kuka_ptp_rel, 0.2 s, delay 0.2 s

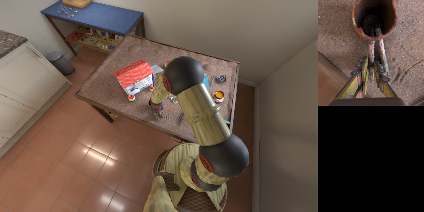R joints -32 15 44 102 -1 15 4, 429 250 33, 6 3 -100, 49 -87 0, 14. Torso joints 261. Base. Head 4 62. Camera 41 200 933, 46 3 -88, 7 -100 0

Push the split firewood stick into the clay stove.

PTP_REL {A1 0.00, A2 0.08, A3 -0.06, A4 -0.13, A5 -0.28, A6 0.14, A7 0.27}
GRIP(29.5)
